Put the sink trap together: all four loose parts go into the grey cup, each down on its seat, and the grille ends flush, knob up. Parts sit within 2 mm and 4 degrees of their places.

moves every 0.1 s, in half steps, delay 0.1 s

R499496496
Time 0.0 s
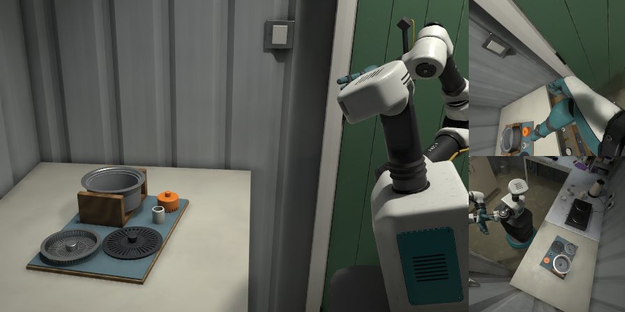C523 R575575554408534518532541586096t515488623i521606624m504606625r487607622l472604602e659600553

Rm500498500
Ri498500500m500481499r500489501l500498501
R501496497i496500500m500456485r500458494l502476507
Ri495500500m502444462r502436467l506446496
Rm502457456r503448447l507438468
Ri498500500m502481468r502477454l504461454
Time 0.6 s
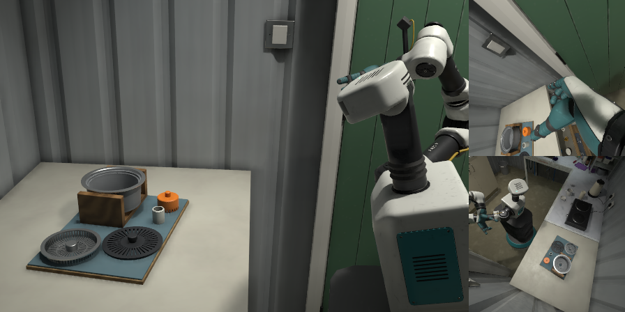C523 R575575555408534518532541586073t515488623i516605624m505548592r489543592l477551599e659600553

Rr501496475l502488462
Rm500499494r500500493l500501483
Rm500500495r500500498
Rr500500498 B500500506
Rl501500499 B498500521
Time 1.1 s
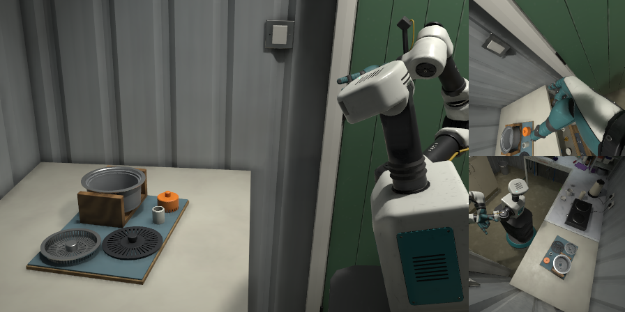C523 R573575554408534516530541586072t515488623i516605624m506544575r490540567l478539561e658600554

B497500539
B496500551
B496500553
B496501546
B497501532
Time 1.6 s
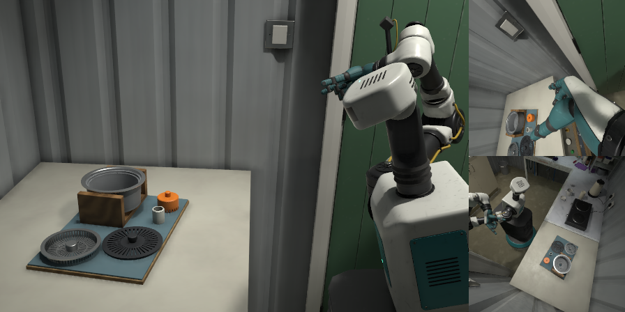C523 R559575547406534502517541590072t515488623i516605624m506544574r490540566l479539560e642600560

hold
hold
hold
hold
hold
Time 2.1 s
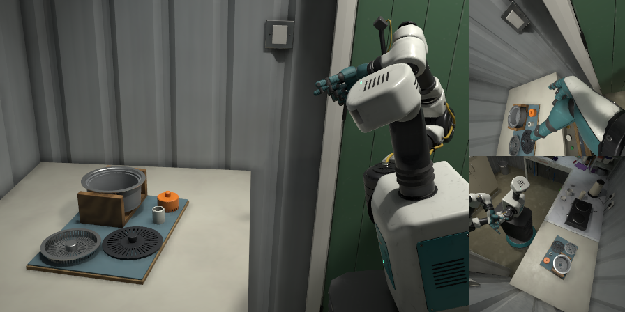C523 R557575545406534499514541590072t515488623i516605624m506544574r490540566l479539560e640600560

hold
R499496496
R495496493498498501500
R492496489497496502500
R485498481494492502500
R478498476492490503500
R472498471490488502500
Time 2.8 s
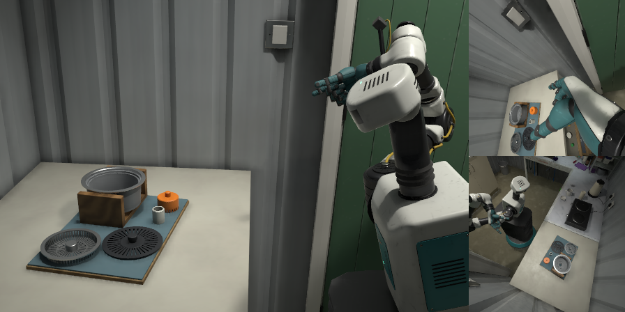C523 R555575543406533495511544589072t515488623i516605624m506544574r490540566l479539560e639600561

R468498464487484502500
R463500457482482503500
R460500450478480503500
R457500445473478504500
R457500438469478504500
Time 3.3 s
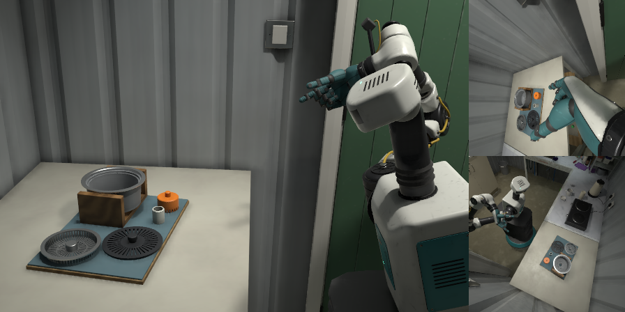C523 R546575533407529478498556583072t515488623i516605624m506544574r490540566l479539560e635596562

R455500432463476503500
R456500426457476501500
R457498420450476498500
R460496418444476497500
R462492417438478495500
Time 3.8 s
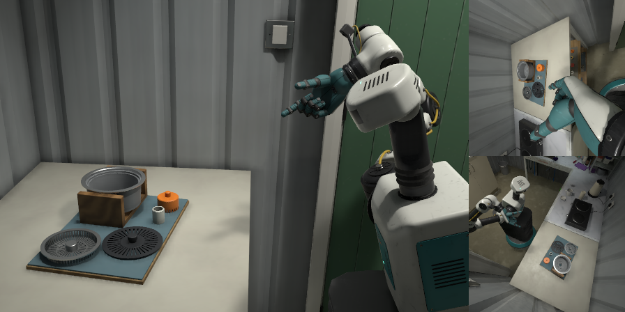C523 R535576516413516453484581557072t515488623i516605624m506544574r490540566l479539560e627591565

R463488419431480492500
R462482421425482486500
R464476427420486483500
R462472434414490477500
R458468444410494472500
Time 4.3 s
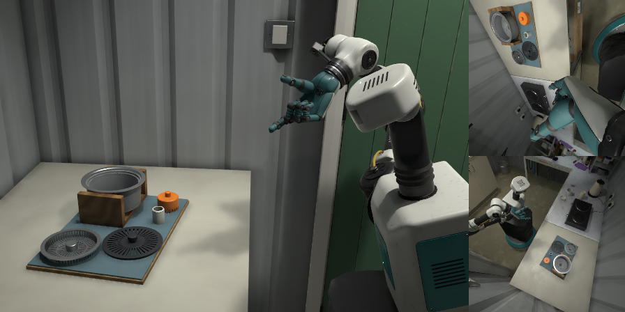C523 R526572497421491440489599499072t515488623i516605624m506544574r490540566l479539560e616590569

R453464457407498467500
R446464472402502461500
R436466488399506456500
R427472504395512451500
R422476520396516448500
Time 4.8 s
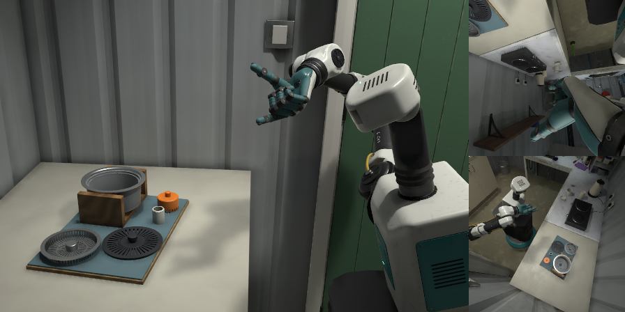C523 R512564491413474457515567428072t515488623i516605624m506544574r490540566l479539560e604592573

R424480534396518448500
R426484544398522452500
R428492555397524450500
R431498562398524452500
R440494571401524459500
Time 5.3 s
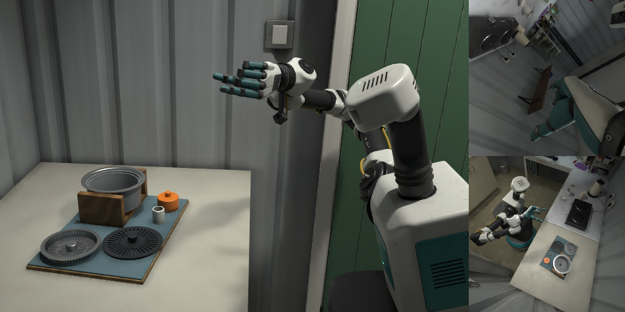C523 R494562503401493490511481402072t515488623i516605624m506544574r490540566l479539560e594601576

R461476573417524475500
R484456572437526490500e484550509
R500454566455524495500
R509458559468524493500
R506488547476520487500
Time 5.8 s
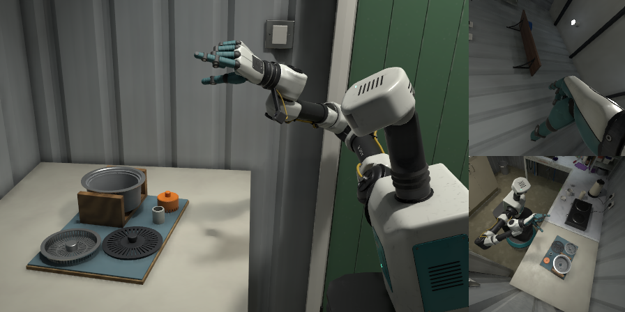C523 R487556523401510510486429431072t515488623i516605624m506544574r490540566l479539560e590611578

R503502537480516482500
R503514525484510477500
R505524511491506472500
R507534503499504471500e464534498
R507542500510502469500e458534495
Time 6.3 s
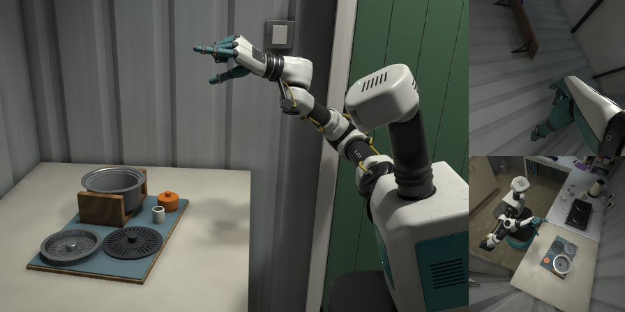C523 R488562530406531517466427441072t515488623i516605624m506544574r490540566l479539560e585617578

R509550496520498466500e451536493
R511554492528494463500e459524494
R517556486534488464500e460518491
R519554482533484467500e457514491
R518554480528484466500e456518489
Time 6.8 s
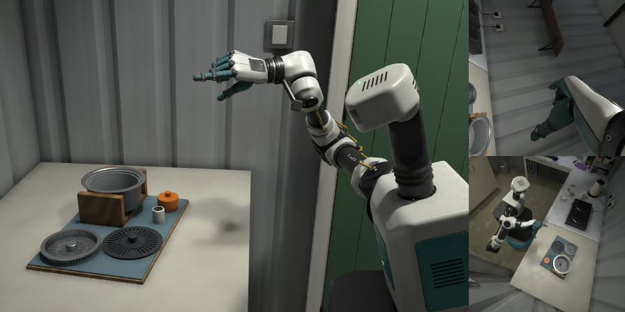C523 R491575529416550520453450427072t515488623i516605624m506544574r490540566l479539560e574624576

R515550483519486467500e451518485
R511546485510488466500
R509544489504490468500
R509540489504492468500
R511534488505492472500
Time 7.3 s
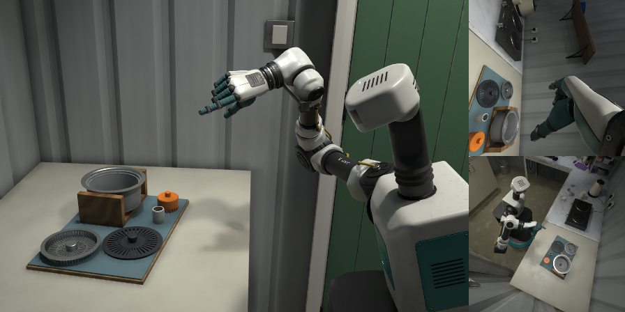C523 R494588526429568518452472417072t515488623i516605624m506544574r490540566l479539560e562628572

R512530486506490474500
R514528488508490477500
R514524488510490479500
R512520489509492482500
R512516489507492483500
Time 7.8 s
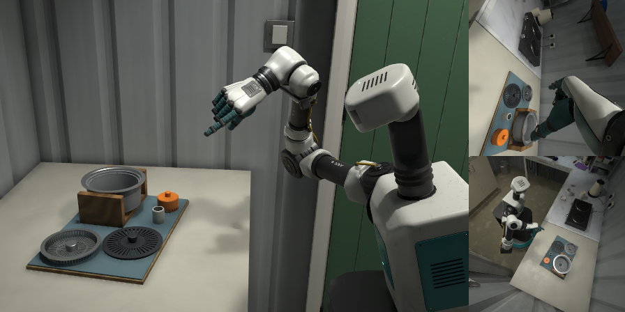C523 R498597524444581518455488412072t515488623i516605624m506544574r490540566l479539560e551630567

R511512492509492484500
R511510492508492487500
R510508493508494490500
R508506494507494493500
R507502495505496494500
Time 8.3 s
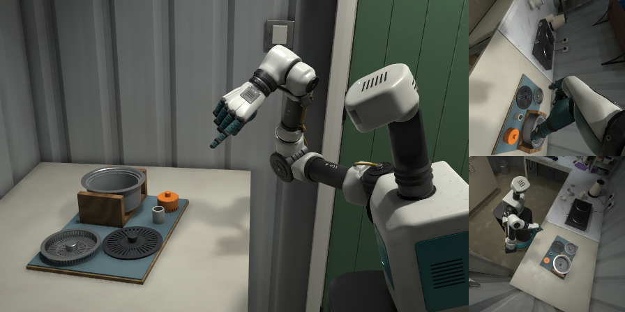C523 R500601523451585519459497409072t515488623i516605624m506544574r490540566l479539560e546631563

R504500495504496495500
R504498495
hold
hold
hold
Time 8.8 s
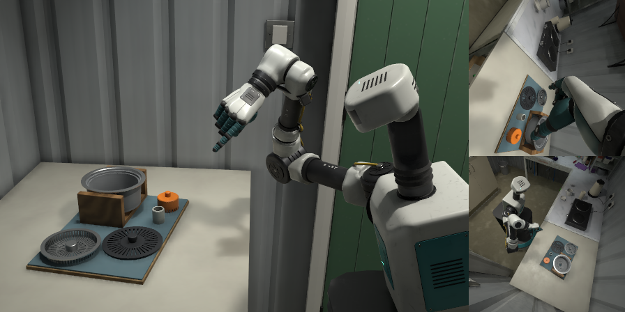C523 R500601522453586520461500408072t515488623i516605624m506544574r490540566l479539560e544631562

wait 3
R502494496
R504494495
hold
R502494496
hold
hold
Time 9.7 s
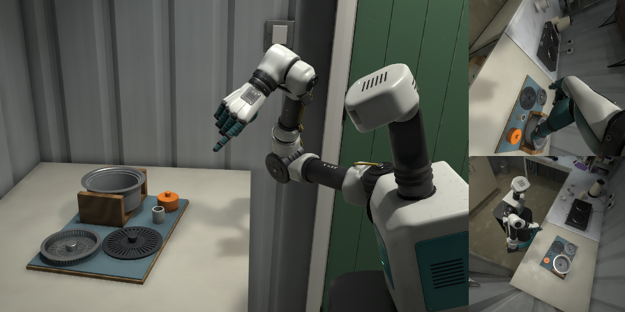C523 R501601522453586520461500408072t515488623i516605624m506544574r490540566l479539560e543631561

R501498497
Re516500509
R501500497e528496512
R503498498e541490517
Re551488521
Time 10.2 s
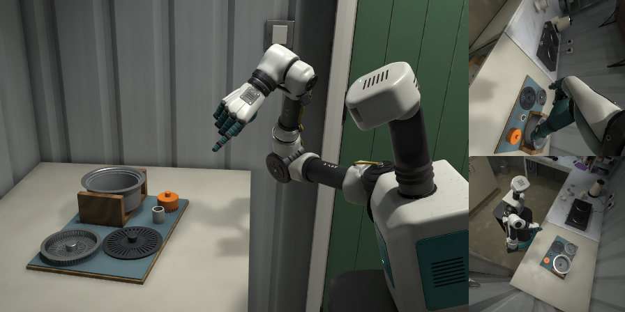C523 R500601522453586520461500408072t515488623i516605624m506544574r490540566l479539560e547630563

Re561480521
Re566474522
Re569470522
Re567470519
R501496497e560468517
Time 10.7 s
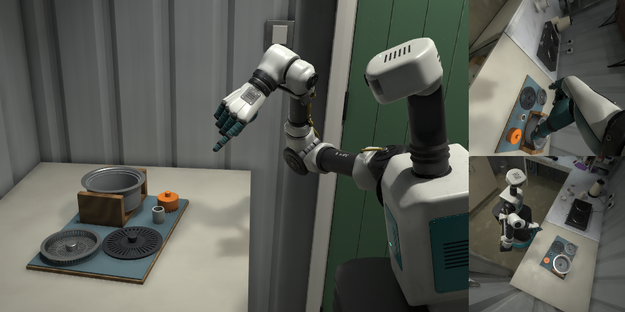C523 R501601522453586520461500408072t515488623i516605624m506544574r490540566l479539560e560624567

Re552470515
Re542474512
R502496496
hold
hold
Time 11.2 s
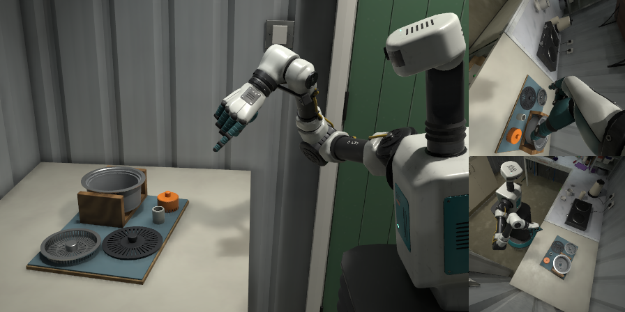C523 R501601522453586520461500408072t515488623i516605624m506544574r490540566l479539560e568620569

hold
hold
hold
hold
R487508499500506500500t500509501i499491501
R471524503500512500500t500512501i499489501
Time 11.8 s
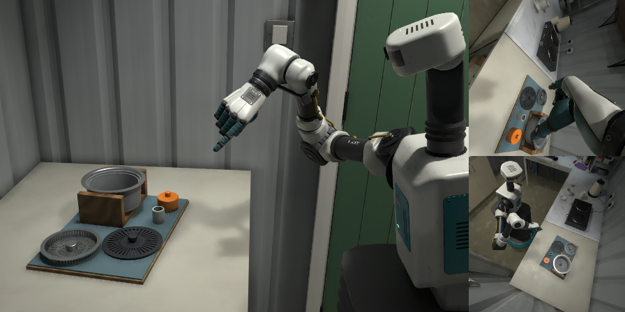C523 R501601522453586520461500408072t515488623i516605624m506544574r490540566l479539560e567620568

R448546509500520500500t500513501i500487501
R433558515500528500500t500512500i500487500
R422568518500532500500t500513500i500487500
R420572519501534502500t500502500i500498500
R419576520503536501500t500513500i501489500m500500499r500500499l500500499
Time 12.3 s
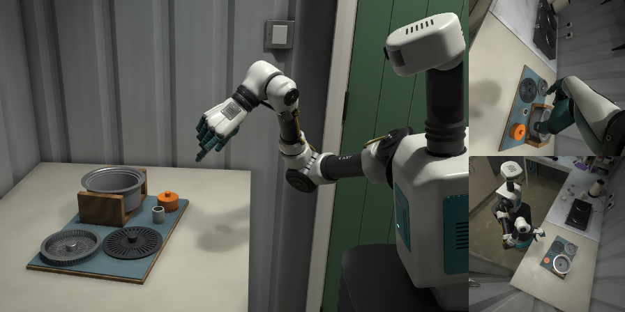C523 R486614526458586528444499417041t515508624i515584625m506544574r490540566l479539560e552642547

R420576519503536501500t500504500i500497500m501500500r500501500
R418578518503536501500t500503500i500496500r500501500
R420576519503534501500t500506499i500493499
R426570520503532501500t499500500i500501500r500499500l500500501
R437560517503528501500t500499500m499500500r500499500
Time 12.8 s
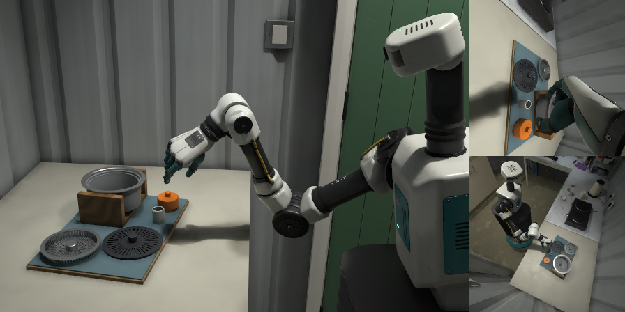C523 R465635532469586539421500439029t515516624i515576625m507544574r490541566l479539559e544654521

R452544511504524502500t500497500
R466530507504520502500
R476528504501514502500
R481534504
R488538504501502502500
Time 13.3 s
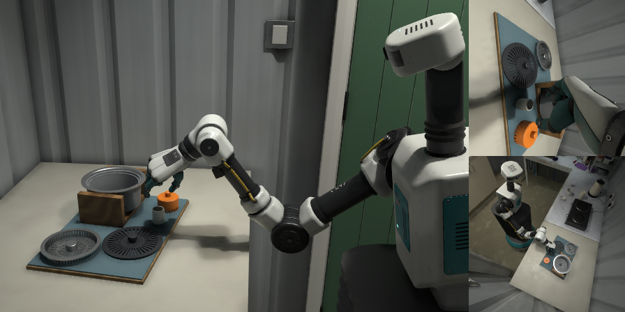C523 R456645534475586544413500451034t515513624i515580625m506544574r490540566l479539560e543656513

R494534502
R497522499
hold
hold
hold
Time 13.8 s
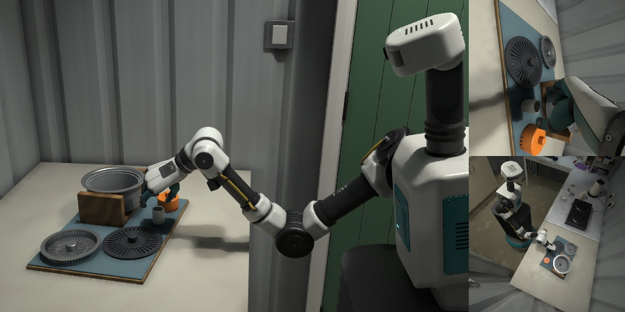C523 R455651535474586545413500451034t515513624i515580625m506544574r490540566l479539560e545659512

R506504498t500506500i500495500
R506514498
R507522500i500495500
R504522499t500504500i500495500
R504516499t500503500i500495500
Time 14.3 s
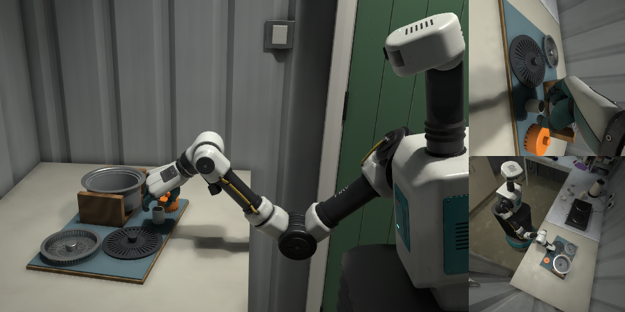C523 R456655535474586545413500451025t515519624i515575625m506544574r490540566l479539560e548661513

R503512498t500503500i500495500
Rt500503500i500495500
Rt500504500i500495500
R502498499i500495500
Rt500504500i500495500
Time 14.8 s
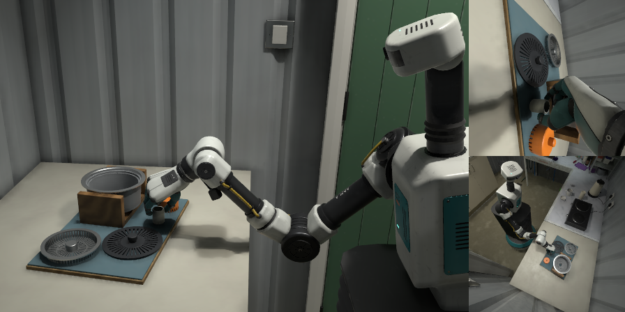C523 R456657535474586545413499451017t515523624i516568626m506544574r490540566l479539560e549662513

Rt500499500i500499500
Rt500504499i500495499m500500499l500500499
Rt501509498i501491497m500500497r500500497l500500497
Rt501512498i501489497l501500497
R502492499t501511498m500500497r500500497
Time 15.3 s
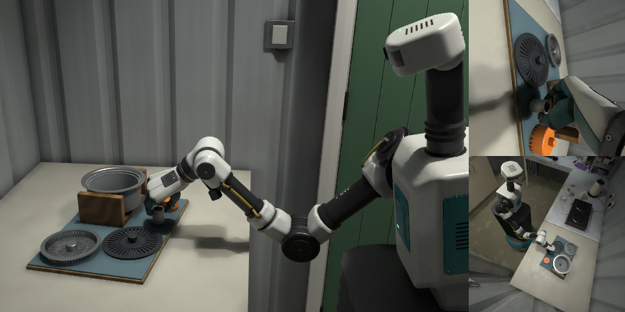C523 R456657535474586545413500451015t515524624i515566625m506544572r490540564l478539558e549662513

R503476498t501512498i501490498m500500497r500500497l501501497
R501452497m500500497
R499422498i501489497m500500497r500500497
R496400501m500500497r500500497l500500498
R481390508
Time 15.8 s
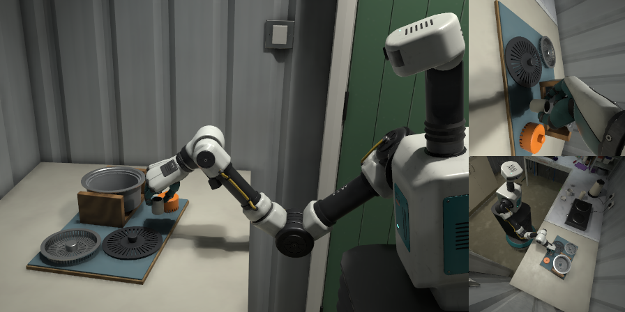C523 R456645535474586545413499451015t515525624i515566625m506544567r490540560l479540554e543656513

R462396519500496500500m500500497r500501497l500500498
R436422535502486499500
R417448545500476500500m500500497l500501498
R406472551500472500500
R409486548499474503500m500501498r499501499
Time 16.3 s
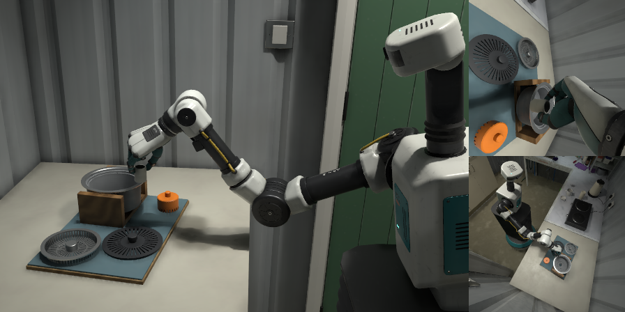C523 R440629544470586541420500440015t515525624i515566625m506544563r490541557l478541552e529635519

R425496540501478502500
R443498530501482502500
R459502521501488502500r500502499
R469506514
R481506508
